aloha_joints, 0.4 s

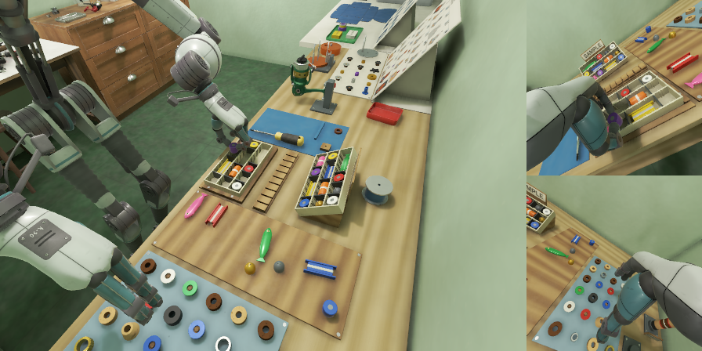R joints 26 34 3 129 30 -93 19, 583 -333 171, 0 0 -100, 100 0 0, 119, tips 21 -14 152, 30 130 154, 6 130 155. L joints 28 46 -43 135 4 -81 60, 492 156 41, 6 1 -100, -100 -2 -6, 10, tips 24 -35 133, 26 -77 135, 9 -55 78. Torso joints 494. Base. Camera 876 -366 582, -33 60 -73, 89 45 -3
[0.496, 0.810, -0.755, 2.359, 0.064, -1.421, 1.041, 0.09, 0.024, -0.035, 0.133, 0.026, -0.077, 0.135, 0.009, -0.055, 0.078, 0.454, 0.600, 0.044, 2.257, 0.527, -1.620, 0.339, 1.00, 0.021, -0.014, 0.152, 0.030, 0.130, 0.154, 0.006, 0.130, 0.155, 0.494, 0.000, 0.000, 0.000]

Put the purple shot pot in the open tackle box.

[0.493, 0.803, -0.758, 2.330, 0.076, -1.396, 1.032, 0.00, 0.025, -0.040, 0.132, 0.027, -0.072, 0.133, 0.009, -0.055, 0.079, 0.453, 0.600, 0.045, 2.258, 0.527, -1.620, 0.339, 1.00, 0.021, -0.014, 0.152, 0.030, 0.130, 0.154, 0.006, 0.130, 0.155, 0.494, 0.000, 0.000, 0.000]
